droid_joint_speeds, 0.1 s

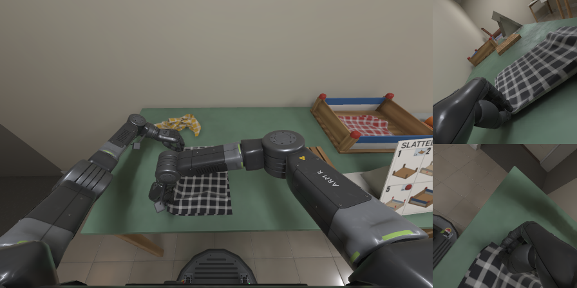R joints 73 -7 -101 83 71 -60 5, 310 174 30, 0 -31 -95, 2 95 -31, 0, tips 17 46 121, 21 59 126, 4 56 125, -12 52 122, -28 53 109. L joints 55 23 -44 37 102 -80 -94, 559 181 30, 1 -28 -96, -3 96 -28, 0, tips 12 -40 125, 21 -48 125, 3 -49 126, -13 -47 122, -28 -49 110. Torso joints 392. Base. Head 0 48. Camera 72 2 623, 67 0 -74, 0 -100 0

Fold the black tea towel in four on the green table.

[-0.17, 0.04, 0.22, 0.02, -0.16, -0.21, -0.07, 1.00, -0.010, -0.090, 0.030, 0.000, 0.060, 0.020, -0.001, 0.067, 0.022, -0.010, 0.065, 0.000, -0.010, 0.050, 0.000, 0.05, -0.03, 0.00, -0.13, 0.00, -0.03, -0.07, 1.00, -0.010, 0.110, 0.040, 0.000, -0.100, 0.030, 0.000, -0.090, 0.020, 0.000, -0.060, 0.000, -0.020, -0.062, 0.001, -0.002, 0.000, 0.000, 0.00, 0.00, 0.00]
